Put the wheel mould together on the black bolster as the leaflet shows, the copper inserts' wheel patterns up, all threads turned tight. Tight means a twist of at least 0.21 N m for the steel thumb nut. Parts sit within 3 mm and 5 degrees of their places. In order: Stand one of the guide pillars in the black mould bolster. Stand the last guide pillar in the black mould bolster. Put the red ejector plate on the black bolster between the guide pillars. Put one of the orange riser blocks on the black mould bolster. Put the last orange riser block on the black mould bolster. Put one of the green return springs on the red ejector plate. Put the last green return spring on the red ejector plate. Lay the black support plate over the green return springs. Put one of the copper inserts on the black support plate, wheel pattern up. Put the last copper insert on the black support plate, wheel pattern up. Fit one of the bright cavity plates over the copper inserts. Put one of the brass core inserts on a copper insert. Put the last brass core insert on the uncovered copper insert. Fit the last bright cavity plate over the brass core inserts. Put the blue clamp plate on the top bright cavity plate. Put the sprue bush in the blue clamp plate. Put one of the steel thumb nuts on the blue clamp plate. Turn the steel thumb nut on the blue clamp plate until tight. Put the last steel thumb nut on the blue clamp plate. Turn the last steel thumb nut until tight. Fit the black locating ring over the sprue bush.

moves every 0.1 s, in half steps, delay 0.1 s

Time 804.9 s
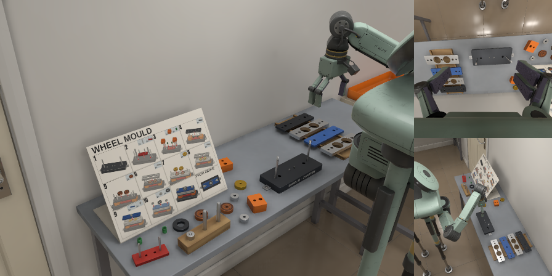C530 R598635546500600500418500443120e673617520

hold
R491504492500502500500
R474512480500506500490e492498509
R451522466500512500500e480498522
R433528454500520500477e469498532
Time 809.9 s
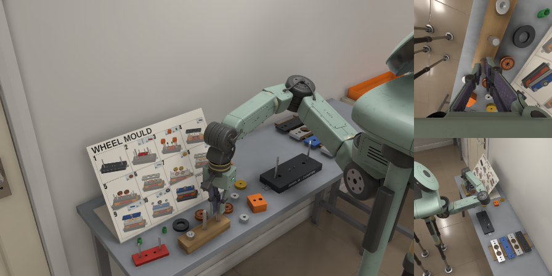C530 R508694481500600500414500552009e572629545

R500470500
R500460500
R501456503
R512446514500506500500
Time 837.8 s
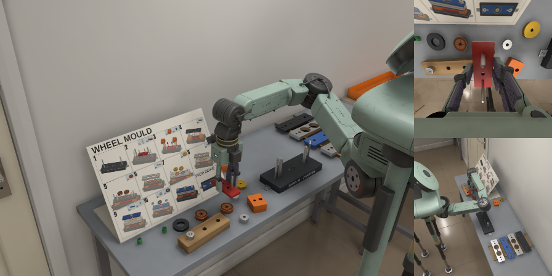C530 R518683502500600500585500552039e593629552

R590480575500572500500
R592478576501572498500
R590478575499570497500
R588480574499570497500e621492482
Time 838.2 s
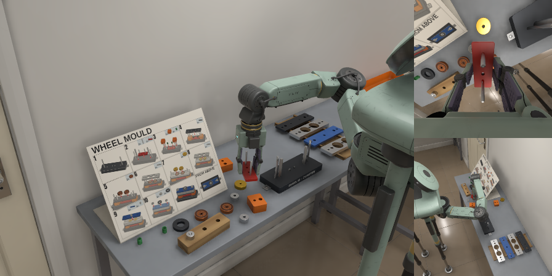C530 R536679517500600500600500504039e620625552

R591480578501570498500e622496474
R590478575500566500500
R590478575500562500500
R591482578501560498500
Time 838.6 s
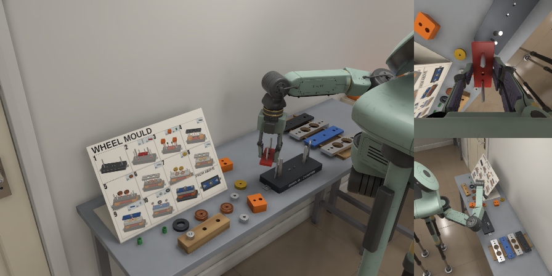C530 R555675533499600500591501458039e645625545

R589486577501556498500
R589496577501552498500e583508453
R585512571500546500500e572520459
R558552548500532500500
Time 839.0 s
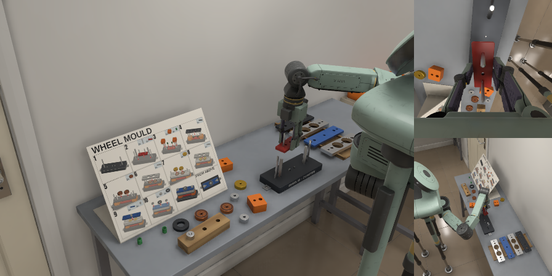C530 R572674547500600500571500430039e659625537

R527586524501518498500
R507596505
R500584500
R501566498
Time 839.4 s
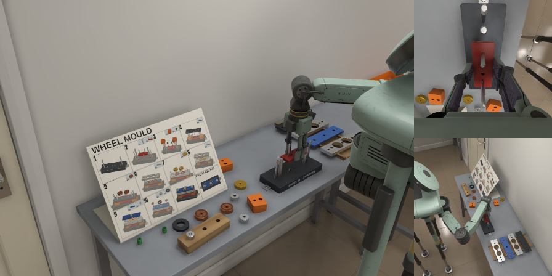C530 R577693552501600500562499422039e666633535

R500546500
R500524500
hold
hold
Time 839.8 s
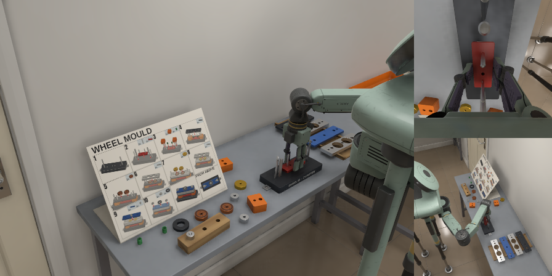C530 R577700552500600500563500422039e666636536

hold
R498500499
R498506499
R500510500e501514503
R500510500
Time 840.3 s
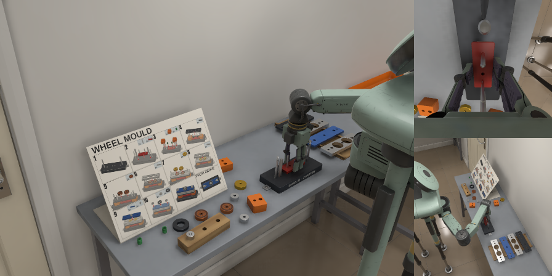C530 R577701552501600500563500422039e666637536

R500508500
R500510500
R500508500
hold
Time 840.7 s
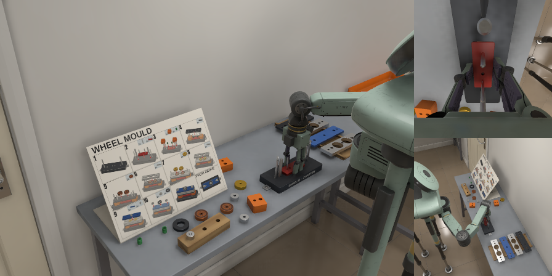C530 R577703552500600500563500422039e666639536

hold
R500502500497500501510
R500502500497500501508
R500502500500502500500
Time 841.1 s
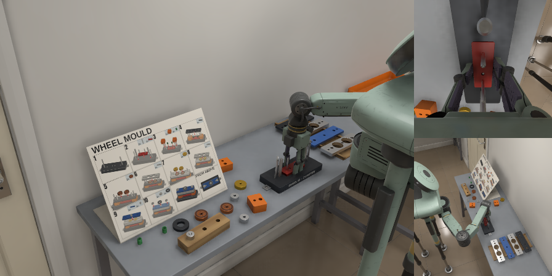C530 R577704552500600499563499422046e666640536

hold
hold
hold
R500476500
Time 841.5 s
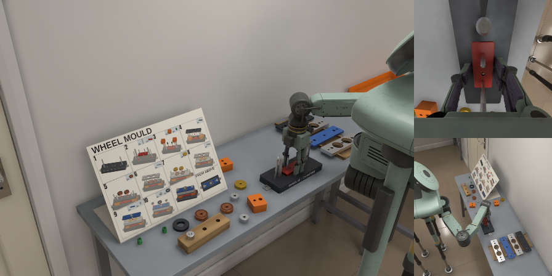C530 R577704552500600500562500422048e666639536

R500450500
R500418500
R499404497500494500500
R488404486500474500500
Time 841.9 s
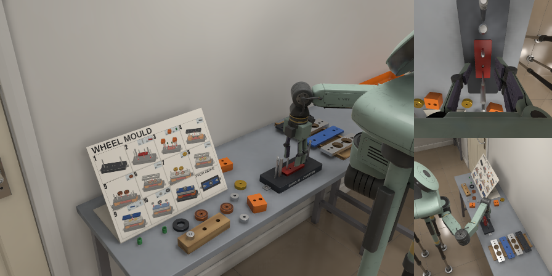C530 R577689552500600500563500422048e666632535

R477420473498448499506
R466448457498428499500e467502527
R457476447500416500510
R454494444500410500500
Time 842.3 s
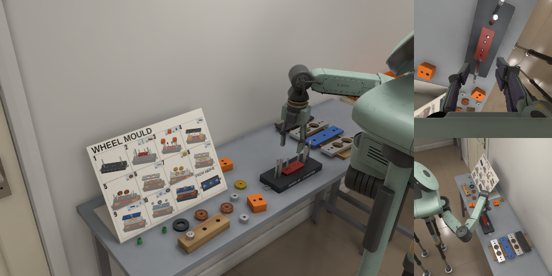C530 R571677544500600500591500458058e660630539

R456498446500406500505
R458500450500408500500e457494523
R460502450500408500506e456494522
R460504450498408499500e449508528
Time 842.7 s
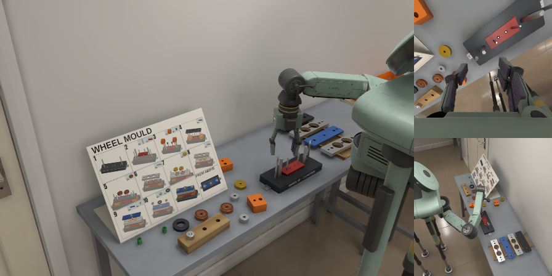C530 R562677533500600501597499523066e650631545

R460504450497410501504e445518531
R461504453499412502500e451492518
R464504452500412500500e449492517
R460506450500408500500
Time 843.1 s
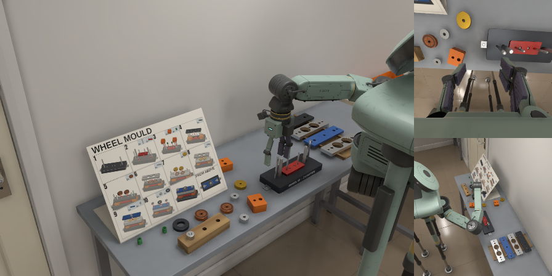C530 R554677523500600500563500578070e639631550

R458510450500410500500
R457512447499408502500e426514521
R458518445499412502500e434494511
R460536450500418500500e434504511
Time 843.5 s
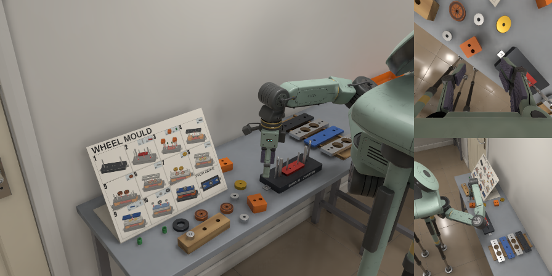C530 R545680512500600500503500600070e624633554

R464556456500426500500
R479572474497454501500
R492578488
R501566498
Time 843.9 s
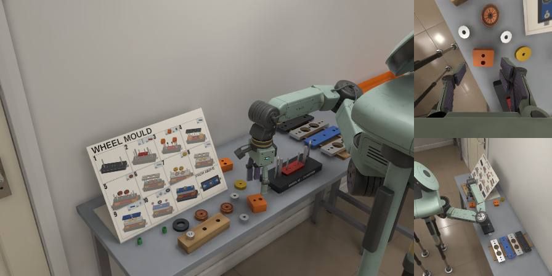C530 R540694506500600500468500595070e615640557

R500548500
R500526500
hold
hold
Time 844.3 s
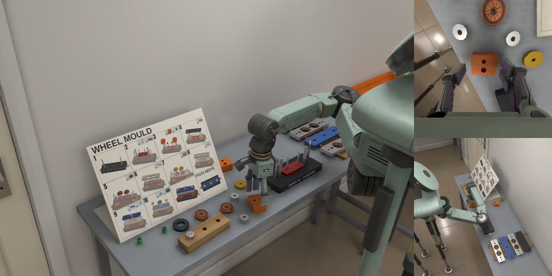C530 R540701506500600500468500595070e615643557

hold
R500510504
R500522504
R498530504
R499530502
